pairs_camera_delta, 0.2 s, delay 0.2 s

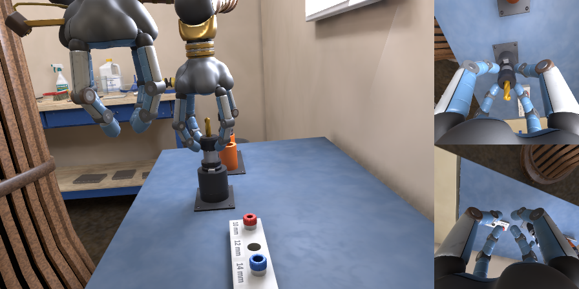R -140 -35 476, 9 96 28, 42 -29 86, 32, tips 0 -26 179, 26 0 179, 0 26 179, -26 0 178. L -18 -9 706, 9 96 28, 79 -24 56, 51, tips 0 35 179, 35 0 178, 0 -35 179, -36 0 179. Camera 330, -9 -96 -28

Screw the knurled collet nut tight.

R: position x=+0 y=+0 z=+0 rotation rx=-0.1 ry=+0.0 rz=+0.0 grip=+1 index index_x=+0 index_y=+0 index_z=+0 middle middle_x=+0 middle_y=+0 middle_z=+0 ring ring_x=+0 ring_y=+0 ring_z=+0 | L: position x=+0 y=+0 z=+1 rotation rx=-3.8 ry=-42.7 rz=-12.6 grip=+1 thumb thumb_x=+0 thumb_y=+0 thumb_z=-1 index index_x=+1 index_y=+0 index_z=+0 middle middle_x=+0 middle_y=+0 middle_z=+0 ring ring_x=+0 ring_y=+0 ring_z=+0
